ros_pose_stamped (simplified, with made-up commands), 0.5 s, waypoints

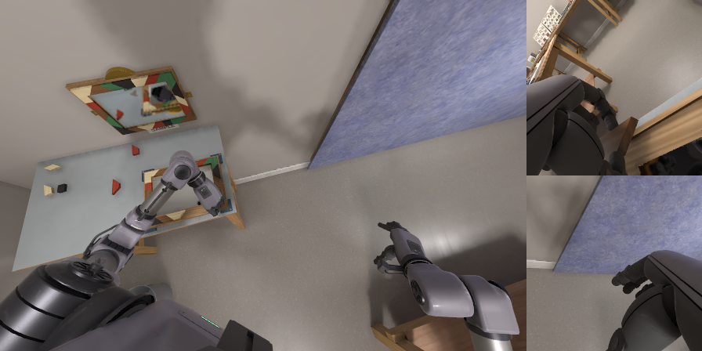R 396 -306 140, 0 0 -100, 100 0 0, 96, tips 15 -12 123, 26 105 124, 5 106 125, -16 106 122, -40 102 103. L 297 266 42, 16 -19 -97, 63 78 -5, 12, tips 15 -27 108, 22 -63 110, 5 -44 63, -12 -43 56, -28 -40 51. Base. Head 25 67. Camera 213 24 757, 35 16 -92, 42 -91 0
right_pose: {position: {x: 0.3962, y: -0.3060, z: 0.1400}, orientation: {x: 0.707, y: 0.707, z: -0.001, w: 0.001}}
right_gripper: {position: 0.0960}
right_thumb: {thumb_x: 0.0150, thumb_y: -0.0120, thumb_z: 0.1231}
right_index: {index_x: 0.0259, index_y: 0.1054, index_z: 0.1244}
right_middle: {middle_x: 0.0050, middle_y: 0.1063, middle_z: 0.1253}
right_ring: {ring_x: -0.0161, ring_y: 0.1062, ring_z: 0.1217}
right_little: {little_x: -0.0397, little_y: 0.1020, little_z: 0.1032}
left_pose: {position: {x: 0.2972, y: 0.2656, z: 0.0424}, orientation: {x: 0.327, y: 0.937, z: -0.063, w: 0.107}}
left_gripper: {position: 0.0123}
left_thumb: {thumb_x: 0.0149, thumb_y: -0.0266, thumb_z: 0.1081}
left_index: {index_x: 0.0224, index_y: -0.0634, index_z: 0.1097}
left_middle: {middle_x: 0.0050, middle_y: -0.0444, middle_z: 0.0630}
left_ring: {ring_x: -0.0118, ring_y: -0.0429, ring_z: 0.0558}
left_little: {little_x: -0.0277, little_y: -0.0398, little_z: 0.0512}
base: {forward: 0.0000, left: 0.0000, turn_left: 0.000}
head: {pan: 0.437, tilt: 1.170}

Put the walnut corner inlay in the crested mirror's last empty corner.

right_pose: {position: {x: 0.3962, y: -0.3050, z: 0.1396}, orientation: {x: 0.707, y: 0.707, z: 0.000, w: 0.000}}
left_pose: {position: {x: 0.2970, y: 0.2676, z: 0.0313}, orientation: {x: 0.329, y: 0.938, z: -0.045, w: 0.094}}
left_gripper: {position: 0.0000}
left_thumb: {thumb_x: 0.0163, thumb_y: -0.0368, thumb_z: 0.1039}
left_index: {index_x: 0.0214, index_y: -0.0522, index_z: 0.1039}
left_middle: {middle_x: 0.0050, middle_y: -0.0445, middle_z: 0.0630}
left_ring: {ring_x: -0.0116, ring_y: -0.0425, ring_z: 0.0561}
left_little: {little_x: -0.0273, little_y: -0.0395, little_z: 0.0515}
head: {pan: 0.436, tilt: 1.170}
